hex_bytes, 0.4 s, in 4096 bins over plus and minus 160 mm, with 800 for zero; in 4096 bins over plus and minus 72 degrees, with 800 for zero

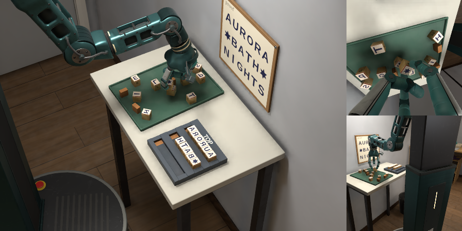R -35 1282 1292, -27 96 7, -94 -28 20, 32, tips 0 29 107, 20 11 158, -18 10 157. Base. Camera 1357, -2 74 67, 100 2 0

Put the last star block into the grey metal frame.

D7961C76580F716B1FE29800800800800800800800800800800800800
